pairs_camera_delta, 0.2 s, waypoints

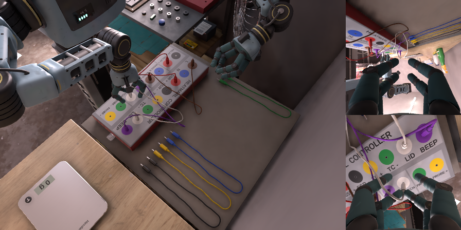R -149 -75 809, 3 53 84, -94 31 -16, 44, tips 19 -30 131, 19 30 131, -19 8 126, -19 -8 126. L 148 -142 729, -73 64 25, 41 70 -59, 18, tips 19 17 131, 19 -17 131, -19 -17 131, -19 17 131. Base. Camera 751, -4 -49 -87

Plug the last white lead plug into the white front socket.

R: position x=+0 y=+1 z=+2 rotation rx=+0.0 ry=+0.0 rz=+0.0 grip=-1 thumb thumb_x=+0 thumb_y=+0 thumb_z=+0 index index_x=+0 index_y=+0 index_z=+0 middle middle_x=+0 middle_y=-17 middle_z=-10 ring ring_x=+0 ring_y=+17 ring_z=-10 | L: position x=+0 y=+0 z=+0 thumb thumb_x=+0 thumb_y=+0 thumb_z=+0 index index_x=+0 index_y=+0 index_z=+0 middle middle_x=+0 middle_y=+1 middle_z=+0 ring ring_x=+0 ring_y=+0 ring_z=+0 | base forward=+0 left=+0 turn_left=+0.0
